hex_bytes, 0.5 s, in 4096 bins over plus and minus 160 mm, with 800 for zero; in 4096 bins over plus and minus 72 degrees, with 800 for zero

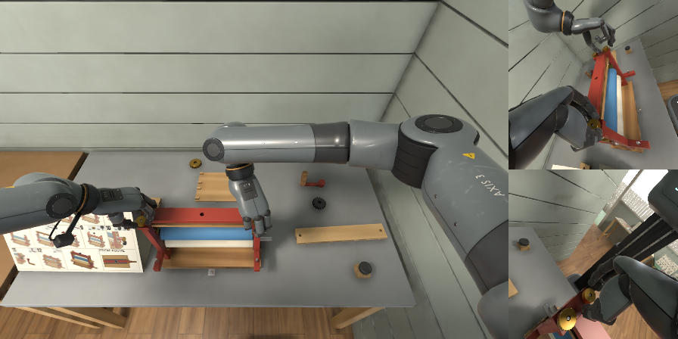R 6 560 297, 0 100 0, 37 0 -93, 35, tips 17 21 123, 26 72 124, 6 73 124, -13 40 67. L -292 564 293, 0 100 1, -84 0 -54, 16, tips 18 -32 122, 25 -63 123, 6 -66 124, -13 -40 64. Base. Head 0 50. Camera 850, 0 77 64, 100 0 0

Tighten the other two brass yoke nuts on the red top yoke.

80080181B800800846CC080083B8007F87B280080079E8008008008007EF8017FE806804CDEFF67FF7BA7E97F483B7FA8008387F97FF7FF7C8800800800800800
